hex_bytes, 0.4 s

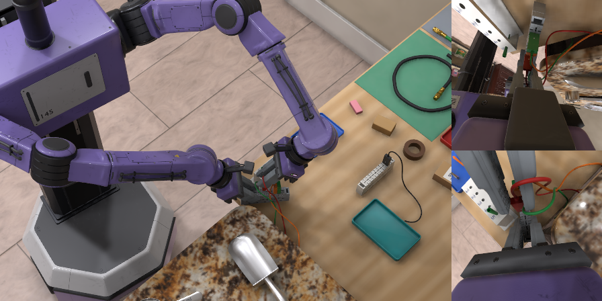R 52 1663 926, 62 79 6, 10 0 -100, 19. L 79 1596 929, -57 82 -6, 9 0 -100, 17. Camera 1701, -1 84 54, 100 1 0

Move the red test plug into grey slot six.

7FF802800800800801FF1808805831800800801E8F
